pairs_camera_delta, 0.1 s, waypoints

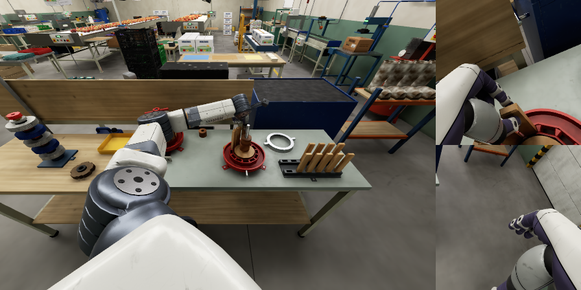R 612 156 -22, 0 74 68, 76 -44 48, 96, tips 15 -12 123, 21 106 124, 4 106 125, -13 107 122, -28 104 102. L 141 -94 800, 24 68 69, 9 69 -72, 1, tips 15 -34 124, 16 -55 125, 7 -45 63, -10 -43 56, -22 -42 51. Head 50 43. Camera 649, 0 -74 -68

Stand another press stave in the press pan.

R: position x=+0 y=+1 z=-1 rotation rx=+0.0 ry=+0.1 rz=+0.1 | L: position x=+0 y=+5 z=+5 rotation rx=+0.3 ry=+0.0 rz=+0.0 grip=-1 thumb thumb_x=+2 thumb_y=-16 thumb_z=-6 index index_x=+3 index_y=+17 index_z=-7 middle middle_x=+0 middle_y=+0 middle_z=+0 ring ring_x=+0 ring_y=+0 ring_z=+0 little little_x=+0 little_y=+0 little_z=+0 | head pan=-0.1 tilt=+0.0
